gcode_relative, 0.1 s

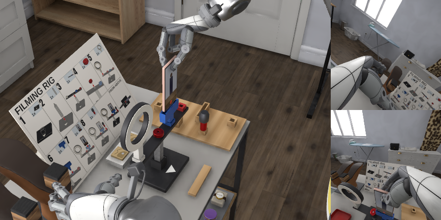R 596 -82 342, 8 55 -83, 99 -13 1, 3, tips 17 39 134, 26 59 135, 6 58 135, -11 47 60. L 618 348 330, 45 -78 -43, -83 -54 12, 104, tips 9 10 133, 25 -112 135, 6 -113 135, -11 -113 131. Base. Camera 249 893 1072, 26 -71 -65, -94 -34 0

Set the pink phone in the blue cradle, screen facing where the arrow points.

T1 G91 G1 X0.4 Y0.1 Z-2.2 A0.0 B0.0 C0.0 S0.0
